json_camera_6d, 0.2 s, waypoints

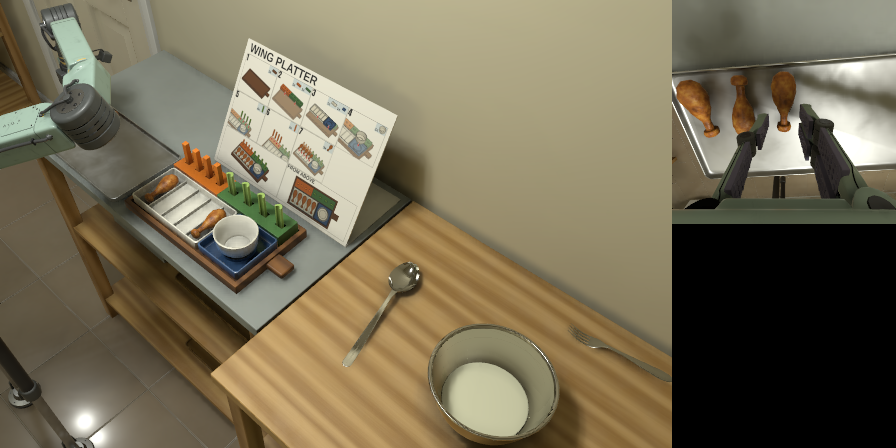R -603 -279 1588, 0 67 74, 68 54 -49, 38. Base. Camera 1035, 0 -68 -74
{"arm": {"position": [-0.603, -0.279, 1.588], "rotation": [0.734, -0.503, 0.457, 0.679, 0.542, -0.495], "gripper": 0.038}, "base": [0.000, 0.000, 0.000]}

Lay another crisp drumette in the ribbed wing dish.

{"arm": {"position": [-0.603, -0.267, 1.601], "rotation": [0.728, -0.508, 0.461, 0.686, 0.538, -0.491], "gripper": 0.039}, "base": [0.000, 0.000, 0.000]}
